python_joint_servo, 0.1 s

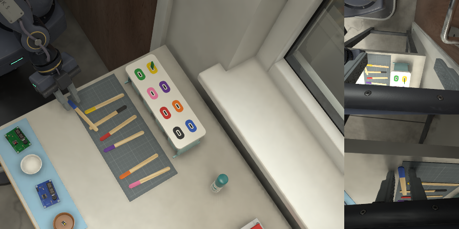R joints -83 60 -32 114 -29 10 78, 353 125 15, 49 10 -87, -20 98 0, 22. L joints 0 -30 2 113 -19 97 0, 202 305 299, 0 0 -100, 0 100 0, 110. Torso joints 462. Camera 830 -32 1171, -25 29 -92, 53 84 12
right.servo_j([-1.455, 1.052, -0.552, 1.991, -0.504, 0.180, 1.364])
right.gripper.move(0.022)
left.servo_j([0.002, -0.520, 0.037, 1.980, -0.333, 1.687, -0.008])
left.gripper.move(0.110)
torso.move(0.462)

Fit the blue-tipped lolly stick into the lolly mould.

right.servo_j([-1.454, 1.054, -0.551, 1.988, -0.504, 0.181, 1.364])
right.gripper.move(0.000)
